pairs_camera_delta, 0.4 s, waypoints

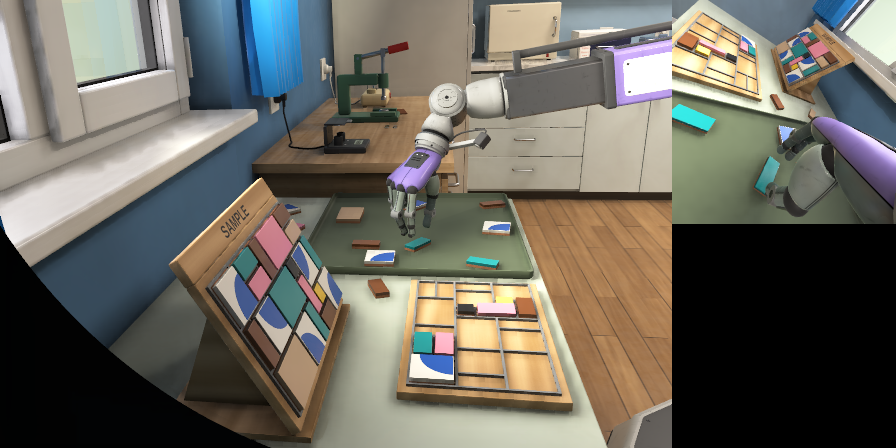R 150 1 1105, 4 94 34, -71 27 -65, 41, tips 15 20 122, 24 76 123, 7 75 123, -9 31 78, -18 32 69. Base. Camera 1205, -4 -94 -33

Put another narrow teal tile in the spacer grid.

position x=+1 y=+4 z=+2 grip=+20 thumb thumb_x=+0 thumb_y=-10 thumb_z=+0 index index_x=+0 index_y=+10 index_z=+0 middle middle_x=+0 middle_y=+10 middle_z=+0 ring ring_x=+0 ring_y=+0 ring_z=+0 little little_x=+0 little_y=+1 little_z=+2 | base forward=+0 left=+0 turn_left=+0.0
